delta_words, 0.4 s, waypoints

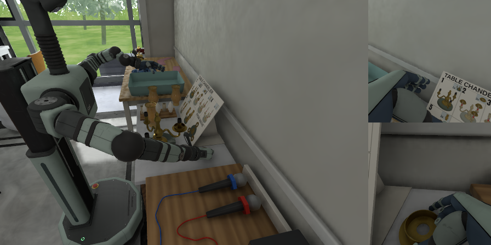R 114 631 680, 6 69 72, 100 1 -9, 49, tips 13 -2 104, 13 81 106, 5 37 62, -9 34 55. L -152 331 1077, 79 40 -46, -51 2 -86, 81, tips 13 10 103, 18 -89 104, 3 -89 105, -11 -90 102. Base. Camera 648, 1 55 83, 100 -1 0

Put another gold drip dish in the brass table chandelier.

R right 0 close 16t500513500i500489500m500500499r500500499 L right 0 B500500500
